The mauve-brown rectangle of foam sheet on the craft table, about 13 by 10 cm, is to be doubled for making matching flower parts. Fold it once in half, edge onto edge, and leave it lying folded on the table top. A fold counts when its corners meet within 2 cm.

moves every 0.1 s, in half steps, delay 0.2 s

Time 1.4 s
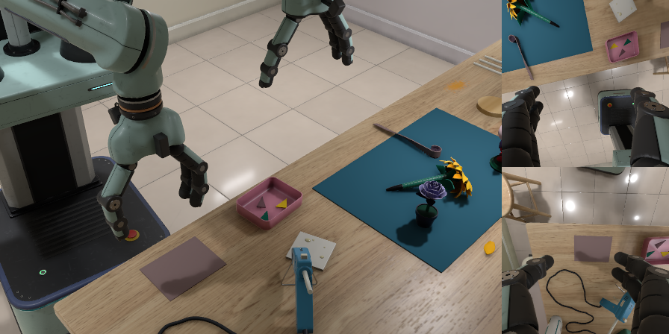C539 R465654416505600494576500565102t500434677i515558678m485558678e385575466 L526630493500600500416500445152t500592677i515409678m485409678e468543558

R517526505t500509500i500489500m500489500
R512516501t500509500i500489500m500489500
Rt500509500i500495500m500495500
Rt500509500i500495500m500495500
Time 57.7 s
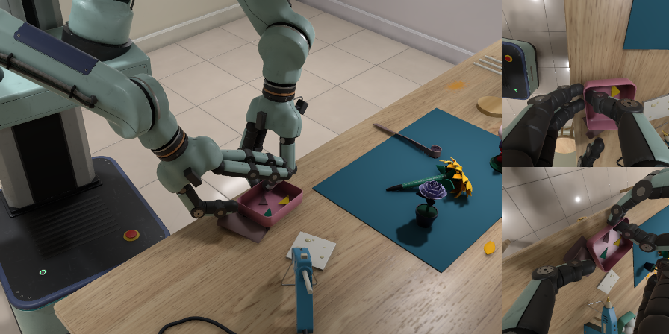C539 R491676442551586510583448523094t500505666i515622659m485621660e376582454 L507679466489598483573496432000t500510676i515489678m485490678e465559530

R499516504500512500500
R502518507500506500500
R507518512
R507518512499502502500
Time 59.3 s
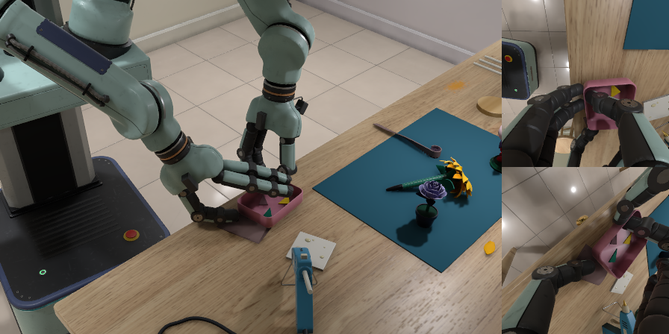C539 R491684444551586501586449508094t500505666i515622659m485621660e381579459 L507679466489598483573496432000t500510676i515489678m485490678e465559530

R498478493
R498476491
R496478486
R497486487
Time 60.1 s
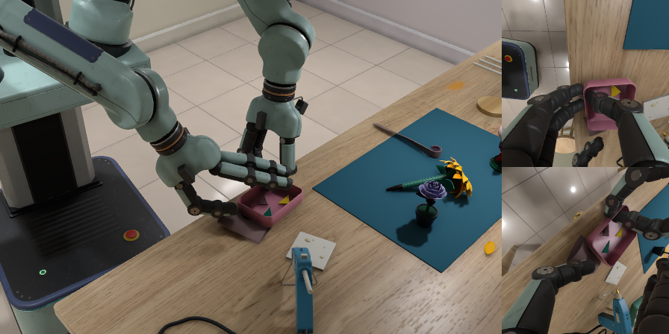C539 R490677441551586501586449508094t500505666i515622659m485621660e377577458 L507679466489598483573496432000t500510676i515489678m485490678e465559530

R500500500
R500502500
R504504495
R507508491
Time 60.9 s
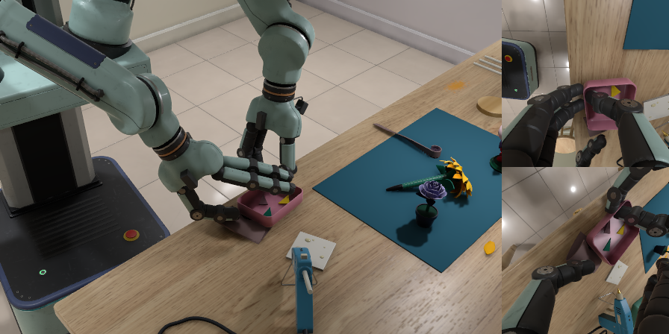C539 R492679439551586501586449508094t500505666i515622659m485621660e378579458 L507679466489598483573496432000t500510676i515489678m485490678e465559530

R503520505
R503516505
R501512502
L500498500
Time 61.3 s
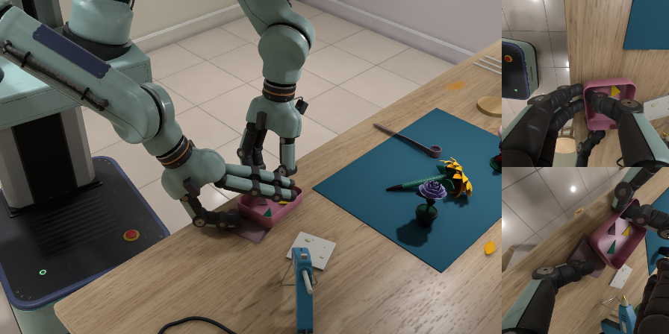C539 R492683440551586501586449507094t500505666i515622659m485621660e380582457 L507679466489598483573496432000t500510676i515489678m485490678e465559530

R500502500 L500494500
L500490500
L500488500498500501500
R500502500 L500486500497500503500
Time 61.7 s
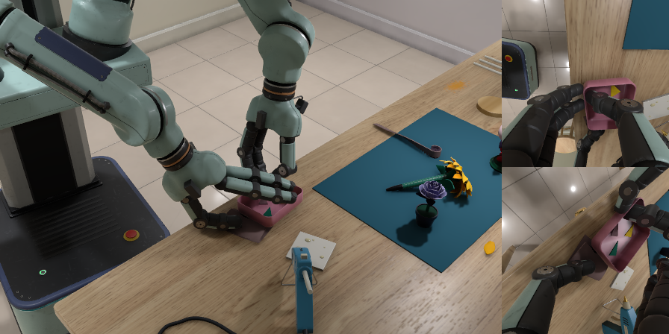C539 R493684440551586501586449507094t500505666i515622659m485621660e381583457 L507679466489598483573496432000t500510676i515489678m485490678e465559530

L500488500497500503500
L500492500
hold
hold
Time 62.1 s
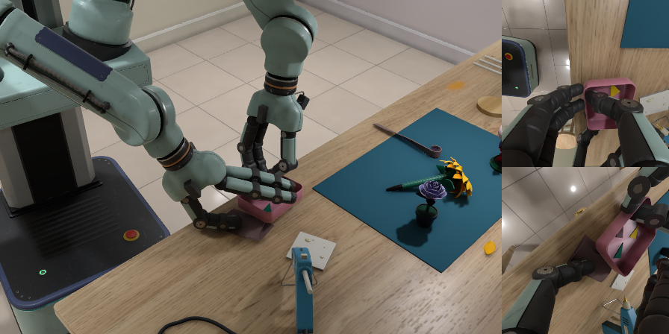C539 R493684440551586501586449508093t500505666i515622659m485621660e381583457 L507676466487597481573496432000t500510676i515489678m485490678e465557532

hold
R502502501 L500496500499496502500
R506502502 L498494499499492502500
R512502501 L494496498500486500500
R516502502 L488498497500480500500e470488488
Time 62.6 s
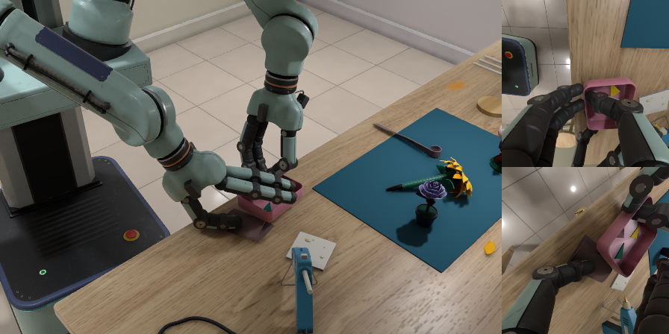C539 R493684440551586501586449507093t500505666i515622659m485621660e381583457 L507675466487597480575497434000t500510676i515489678m485490678e465557532

R516502500 L488500497500476500500e460490479
R516502502 L488502497501476498500e461494477
R512500501 L494506498501484498500e470500479
R508500502 L496510499
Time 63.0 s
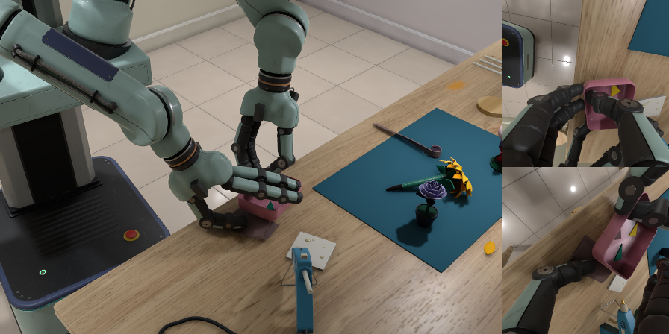C539 R496684440551586501586449507093t500506666i515622659m485621660e383584458 L505675466490597479584497446000t500510676i515489678m485490678e460555530

L498514499502498499500e488510482
L500514500e487510480
R502502501 L499510498e486510482
L500508500e489508487
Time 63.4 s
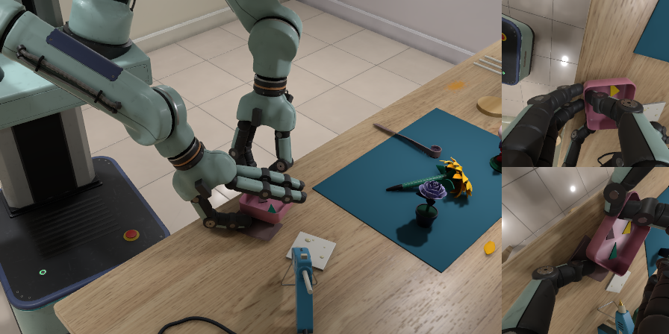C539 R497684441551586501586449508093t500505666i515622659m485621660e384585459 L504678466492597479587497450000t500510676i515489678m485490678e456556526

L500504500502500499500e489506489
Rt500499500 L500502500e489504489
Le494502492
Rt500499499
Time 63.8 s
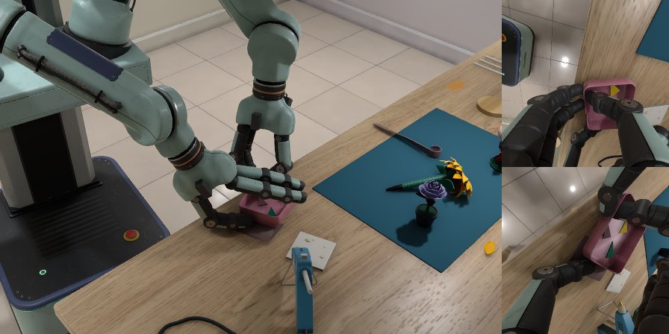C539 R497684441551586501586449508093t500506666i515622659m485621660e384585459 L504679465492598480587497450000t500510676i515489678m485490678e453558523

Rt500500497
R500500500t500500499
Rt500499502 L500500500
hold
R500496500t500499503
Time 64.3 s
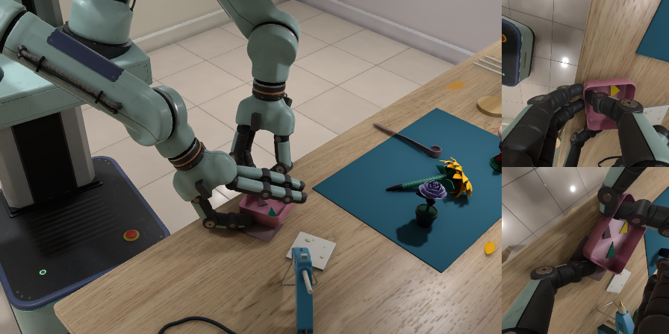C539 R497685441551586501586449508093t500506663i515622659m485621660e384585459 L504679465493598480587497450000t500510676i515489678m485490678e452558522

R498494499t500499502
R499488498t500499501
R498480493
R494472490
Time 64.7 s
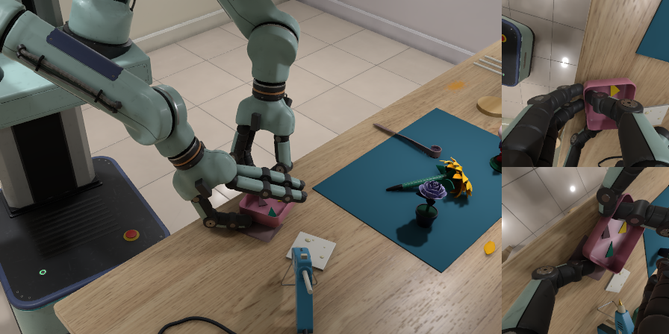C539 R497684441551586501586449508094t500505666i515622659m485621660e384585459 L504679465493598480587497450000t500510676i515489678m485490678e452558522

R491466487 Li500507498m500506498
R488462484
R486464484
R491476487
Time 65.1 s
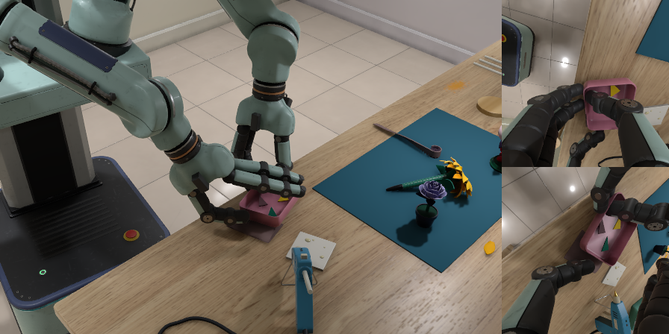C539 R496678439551586501586449507095t500504667i515622659m485621660e382582459 L504679465493598480587497450000t500510676i515489678m485490678e453558522

hold
hold
hold
L500500500t500494497i500505498m500505498
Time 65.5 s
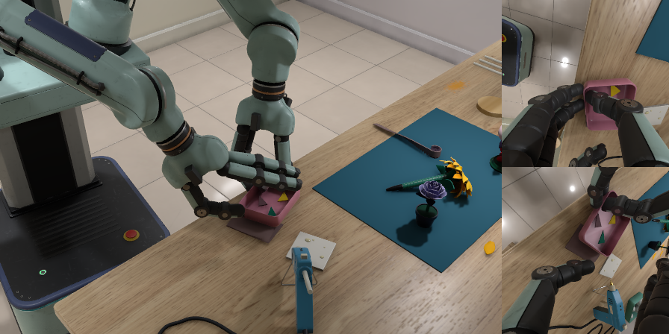C539 R494673436551586501586449508095t500504667i515622659m485621660e379580458 L504679465493598480587497450000t500510676i515489679m485490678e453558522

Lt500498499i500502499m500502499
Lt500501500i500499500m500499500
hold
Lt500501500i500499500m500499500
Li500499500m500499500
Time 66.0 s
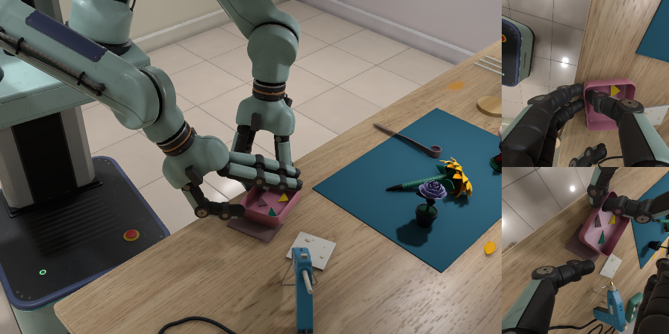C539 R494673436551586501586449508095t500504667i515622659m485621660e379580458 L504679465493598480587497450001t500512677i515488679m485489678e453558522

Lt500503500i500497500m500497500
Lt500507500i500494500m500494500
Lt500507500m500494500
hold
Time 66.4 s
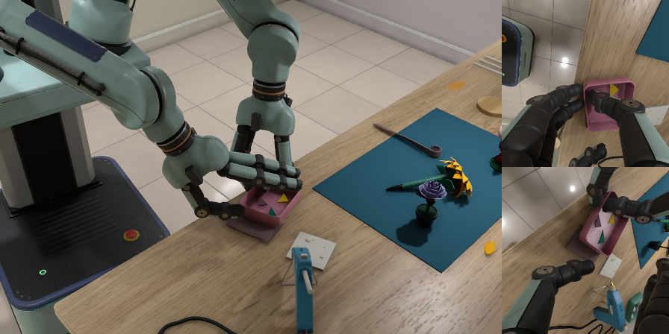C539 R494673436551586501586449508095t500504667i515622659m485621660e379580458 L504679465493598480587497450005t500514677i515486679m485487678e453558522

Li500499499
hold
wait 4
R496490499500498500500t500457510i500441520m500449519 L500494500t500503500i500497500m500497500
R493478496499496502500t500442511i500436519m500439519 L500486500t500507500i500493500m500493500
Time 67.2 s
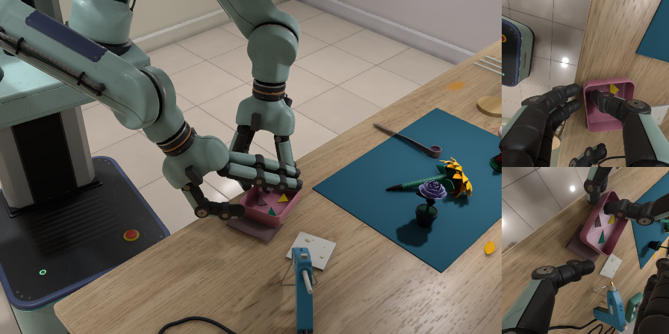C539 R494673436551586501586449508095t500504667i515622659m485621660e379580458 L504679465493598480587497450016t500520677i515482678m485481678e453558522

R490468493498494506500t500448506i500449511m500450512 L500472500t500510500i500490500m500490500
R488462490497492510500t500465500i500485501m500484500 L502460499t500511500i500489500m500489500
R483458485499488512500t500479499i500503500m500500499 L512446495t500511500i500488500m500489500
R476454481498486516500t500484500i500509500m500506499 L521438491t500511500i500488500m500489500
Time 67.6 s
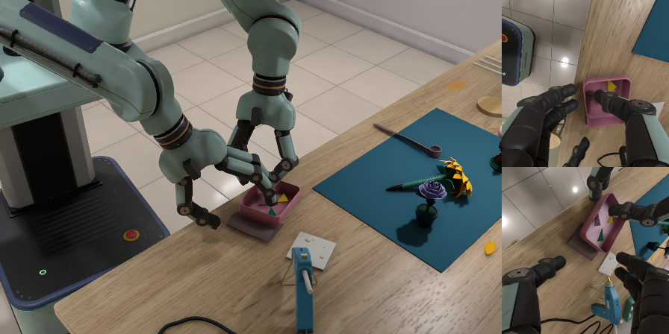C539 R492669435549587502587451511091t500449677i515561678m485564679e378578458 L505675465493598480587496450031t500528677i515474678m485474678e452557523

R473452478497484518500t500487500i500510500m500508499 L529430485t500511500i500488500m500488500
R472450480497482518500t500488500i500511500m500510500 L533430484t500511500i500489500m500488500
R472454480497482520500t500489500i500511500m500511500 L538434484t500511500i500489500m500488500
R474458480495482519500t500489500i500511500m500511500 L540442482t500512500i500488500m500488500
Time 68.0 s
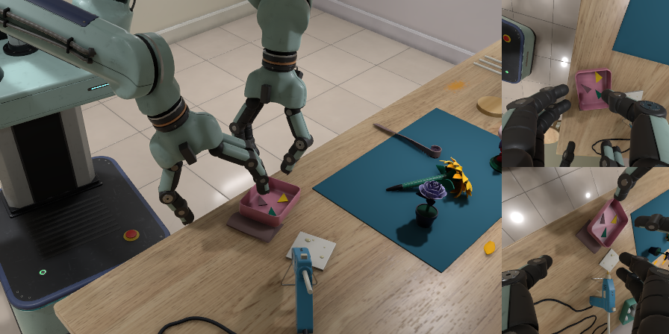C539 R487659431538592505590462521120t500428677i515571678m485571678e379577459 L509661463493598480587496450059t500541677i515460678m485460678e451554525

R478466483496486515500t500491500i500511500m500511500 L543446481t500512500i500488500m500488500
R483472487497488512500t500490500i500511500m500511500 L541450480t500512500i500488500m500489500
R486480490497490510500t500494500 L536458483t500511500i500488500m500489500
R490486493495494509500t500496500 L528468487t500511500i500488500m500489500
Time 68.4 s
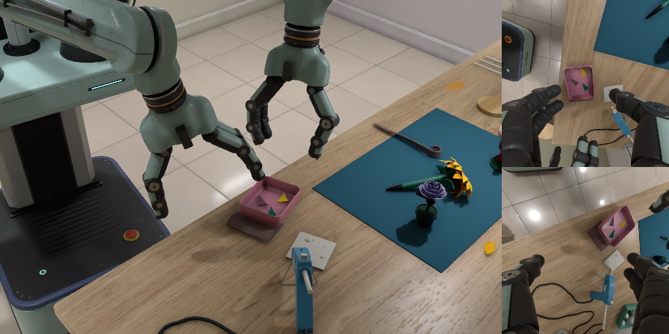C539 R481650427527596506590473533149t500414677i515586678m485586678e383578462 L518649459493598481587497450087t500556677i515446678m485446679e455556525

R491490493496496507500 L519478491t500511500i500489500m500488500
R493492494498496506500 L510484494t500513500i500489500m500488500
R495496496 Lt500511500i500489500m500488500
Lt500511500i500489500m500489499
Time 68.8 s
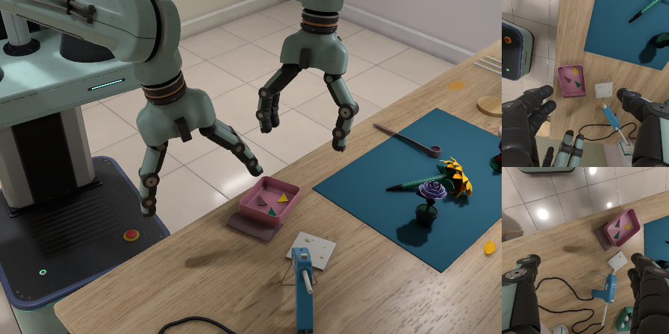C539 R479647425521598505590479538152t500408677i515591678m485591678e386579464 L524642457492598481587497450115t500569677i515432678m485432679e459560524

Lt500510500i500489500m500489499
Lt500512499i500489499m500489499
Lt500509500i500491500m500491500
Lt500505500i500494500m500494500
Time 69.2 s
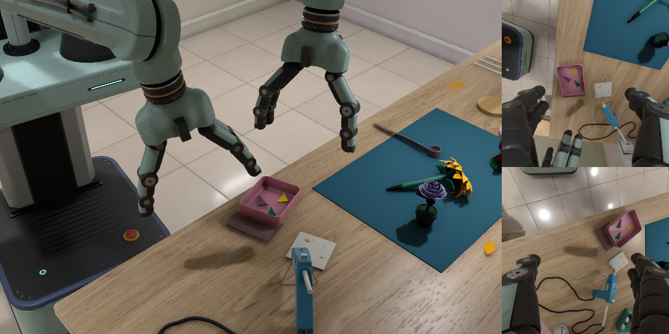C539 R479647425520598505590479538152t500408677i515591678m485591678e387580465 L524642457493598480587497450144t500584677i515418678m485418678e460560524

Lt500502500
Li500499500
hold
hold
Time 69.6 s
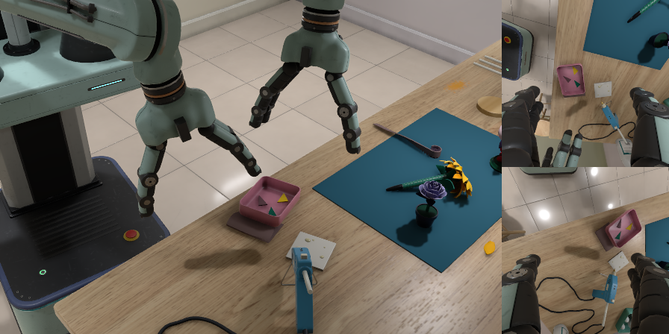C539 R479647425520598505590479538152t500408677i515591678m485591678e387580465 L524642457493598480587497450152t500591677i515410678m485410678e459560524

hold
hold
hold
hold
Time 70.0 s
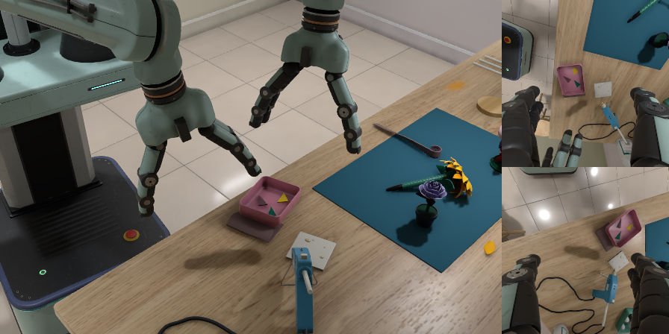C539 R479647425520598505590479538152t500408677i515591678m485591678e387580465 L524642457493598480587497450152t500592677i515409678m485410678e459560524

hold
hold
hold
hold
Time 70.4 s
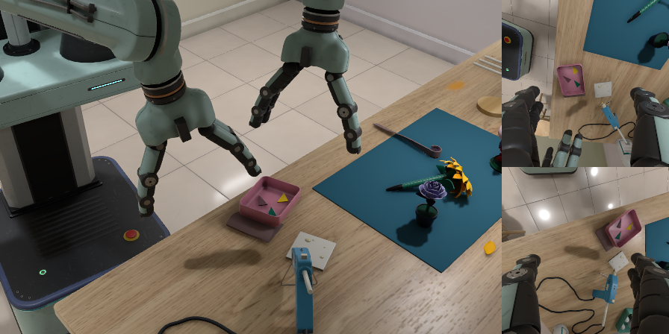C539 R479647425520598505590479538152t500408677i515591678m485591678e387580465 L524642457493598480587497450152t500592677i515409678m485410678e459560524

done
